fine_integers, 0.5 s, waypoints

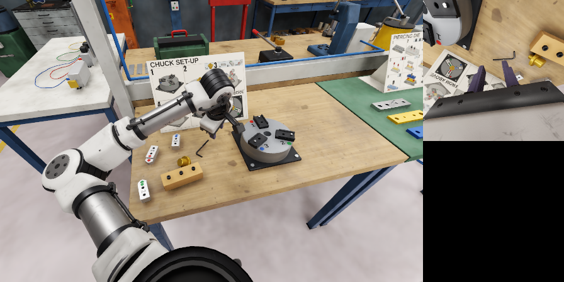R 697 -148 148, 34 -10 -94, -62 72 -31, 37. Base. Head -14 46. Camera 248 -19 578, 68 -17 -72, -24 -97 0
69686,-14819,14795,-10338,26451,-3224,3700,0,0,0,-2428,8018

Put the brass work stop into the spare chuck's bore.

68912,-5922,12417,-19676,21085,1639,3700,2,22,-1,-2430,8018
